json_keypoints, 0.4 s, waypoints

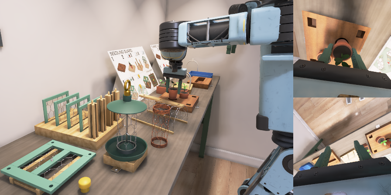R 330 -290 1121, 0 -1 -100, -1 100 -1, 66. L 488 20 918, 0 0 -100, 96 30 0, 51. Base. Camera -74 914 1225, 60 -73 -32, -76 -65 4
{"right": {"points": [329.5, -289.4, 1241.4, 330.5, -333.1, 1121.7, 329.5, -247.0, 1121.2]}, "left": {"points": [487.2, 19.4, 1038.0, 521.8, 30.0, 918.2, 453.7, 9.0, 917.8]}, "base": [0.0, 0.0, 0.000]}

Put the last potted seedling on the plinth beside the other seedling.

{"right": {"points": [329.3, -289.5, 1241.5, 330.4, -333.2, 1121.8, 329.4, -247.1, 1121.3]}, "left": {"points": [486.6, 19.4, 1015.1, 519.8, 29.6, 895.3, 454.4, 9.4, 895.0]}}
